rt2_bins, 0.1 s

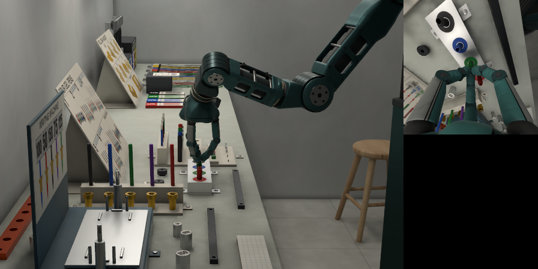R 231 470 82, 0 0 -100, -100 -8 0, 2, tips 0 -9 152, 9 5 152, -7 4 153. Base. Camera -1227 1226 564, 86 -45 -25, -46 -89 1

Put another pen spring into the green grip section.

0 128 128 127 128 128 128 255 128 128 128 128 128 128 128 128 128 128 128 128
